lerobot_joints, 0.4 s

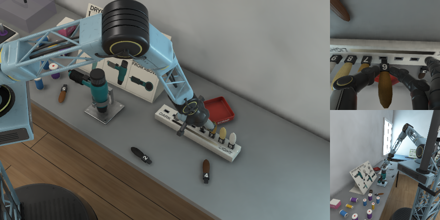R joints 24 59 22 107 -29 -2 -113, 772 3 83, 37 25 -90, -60 80 -3, 18, tips 0 -23 175, 30 98 175, 0 19 178, -30 98 175. Torso joints 655. Base. Camera 342 -1031 1456, 17 63 -76, 97 -25 1
{"j1.pos": 23.6, "j2.pos": 58.6, "j3.pos": 21.8, "j4.pos": 107.2, "j5.pos": -29.2, "j6.pos": -2.3, "j7.pos": -112.9, "grip.pos": 12, "thumb_x.pos": 0.0, "thumb_y.pos": -22.8, "thumb_z.pos": 175.1, "index_x.pos": 30.3, "index_y.pos": 98.1, "index_z.pos": 174.8, "middle_x.pos": 0.0, "middle_y.pos": 18.8, "middle_z.pos": 177.7, "ring_x.pos": -30.3, "ring_y.pos": 97.7, "ring_z.pos": 174.9, "t1.pos": 654.6, "forward.pos": 0.0, "left.pos": 0.0, "turn_left.pos": 0.0}

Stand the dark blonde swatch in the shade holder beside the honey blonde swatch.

{"j1.pos": 27.0, "j2.pos": 60.9, "j3.pos": 24.9, "j4.pos": 105.8, "j5.pos": -30.5, "j6.pos": -0.6, "j7.pos": -113.7, "grip.pos": 2, "thumb_x.pos": 0.0, "thumb_y.pos": -12.4, "thumb_z.pos": 171.3, "index_x.pos": 30.3, "index_y.pos": 95.6, "index_z.pos": 175.8, "middle_x.pos": 0.0, "middle_y.pos": 1.3, "middle_z.pos": 171.1, "ring_x.pos": -30.3, "ring_y.pos": 95.2, "ring_z.pos": 176.2, "t1.pos": 654.6, "forward.pos": 0.0, "left.pos": 0.0, "turn_left.pos": 0.0}
